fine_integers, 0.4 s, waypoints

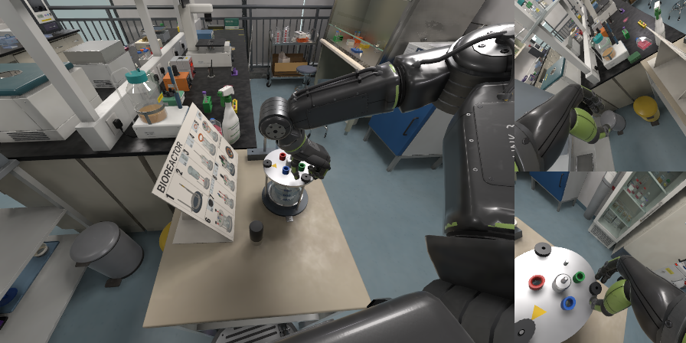R 412 -247 196, 0 -1 -100, -11 -99 1, 36, tips 15 21 124, 24 72 126, 7 72 125, -10 41 66, -22 39 60. L 424 387 425, 0 1 -100, -100 0 0, 32, tips 15 -23 124, 21 -71 125, 4 -70 125, -12 -71 121, -27 -72 109. Base. Head -15 46. Camera 101 -19 582, 67 -18 -72, -26 -97 0
41184,-24698,19610,31273,-1743,-45,3609,1506,2117,12402,2390,7210,12560,650,7241,12531,-984,4063,6573,-2155,3928,5951,42432,38693,42480,-22130,22182,125,3195,1494,-2333,12409,2069,-7053,12548,405,-7002,12500,-1224,-7069,12111,-2726,-7246,10893,0,0,0,-2602,8034

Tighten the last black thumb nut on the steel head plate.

41220,-24787,20322,31217,2281,-58,3668,1444,2058,12434,2421,7232,12558,653,7233,12535,-986,4013,6575,-2127,3935,5970,42428,38714,42475,-22129,22185,127,3204,1552,-2371,12403,2066,-7057,12546,402,-7006,12496,-1225,-7073,12108,-2733,-7260,10894,0,8,1,-2573,8034
